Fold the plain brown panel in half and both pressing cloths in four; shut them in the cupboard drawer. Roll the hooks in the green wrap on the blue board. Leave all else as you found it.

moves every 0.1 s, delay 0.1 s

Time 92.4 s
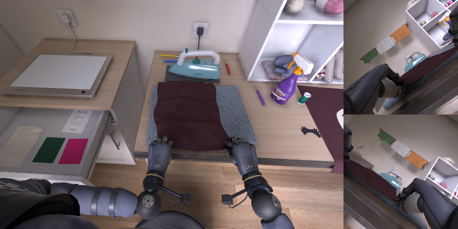C552 R551635319488564575489424564000t516542625i521552626m507550626r487547622l473549609e582619192 L495636321514564576488577437000t514456625i522447626m504448626r487453621l473451609e405615271 E515552

hold
hold
R500497500e508497502 L500497501
R500492500 L500492501
R500489501 L500489501t502491497m500505498
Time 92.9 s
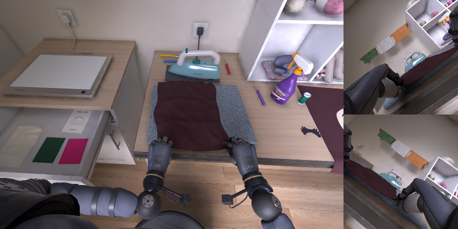C552 R551635319488565575489424564000t517543625i522551626m506550626r487547622l473549609e584619192 L495636321514564575488577437000t514457625i522447626m504448626r487453621l473451609e405615271 E515552

R500488501 L500488501e499497506
R500484502499500500500 L500484502498500500500t502490497i499510497
R500481504497500499500 L500481504496500500500t502489496i499510496
R500479505495500499500 L500479505495500501500t502487495i498511496
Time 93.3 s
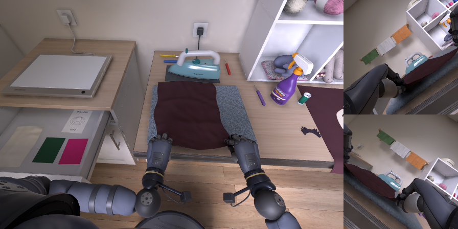C552 R551630320488565575489424564000t517543625i522551626m506550626r487547622l473549609e591616194 L495630321514565575488576436000t514457625i522447626m504448626r487453621l473451609e405614273 E515552

R501479505495500500500 L501479504495500501500t502485495m500506497
R500479504495499499500 L500479504496500501500t502484494i498511496
R500479504495499499500 L500479504496500501500t503483494
R500479504495500499500 L500479505496500501500t503482493i499512495m501506497e504498511
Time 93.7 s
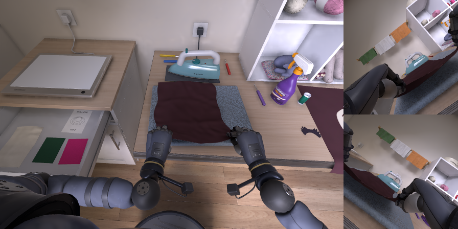C552 R551621322488570570488429569000t517543625i522551626m506550626r487547622l473549609e605610204 L495622323513570570487571431000t514458625i521448626m503449626r487453621l473451609e405614275 E515552

R500481504496500499500 L501481504496500501500t503481493i499513495e505498512
R500488503 L501488503497500500500t503480492i499514494e504499507
R500495501499500500500 Li499515494m501507496e501500502
L500499499t504479491i500516494
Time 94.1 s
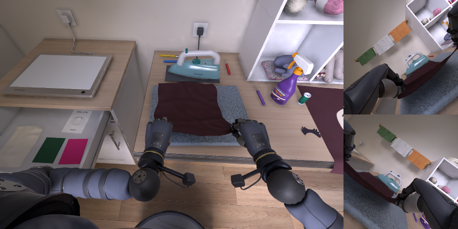C552 R551614323489574566487433573000t517543625i522551626m506550626r487547622l473549609e612605212 L495615324512574566486567427000t513457625i520447626m503449626r487453621l473451609e407613279 E515552

Lt504478491
hold
Lm501508496
Li494512495
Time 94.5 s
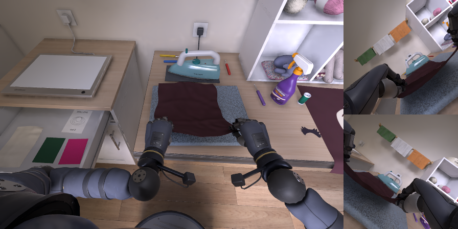C552 R551614323489575566487433573000t517543625i522551626m506550626r487547622l473549609e612605212 L496614324512574566487567427000t515457625i526450626m504448626r487453621l473451609e407613279 E515552

hold
R500495505 L500495506
R501486515 L500485516i497514494
R501479523 L500478523i497514494
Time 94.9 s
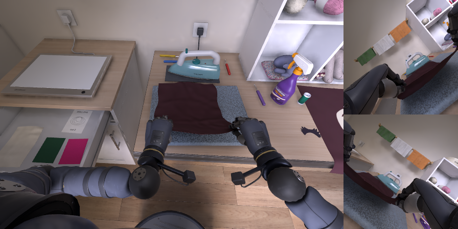C552 R551612325489574566487433573000t517543625i522551626m506550626r487547622l473549609e612605214 L496613326512574566487567427000t513457625i523449626m504448626r487453621l473451609e407613280 E515552

R501477525 L500477525500499500500
R501476525 L500477525
R501476524e505491532 L501476524
R501476524 L501476524e506490522
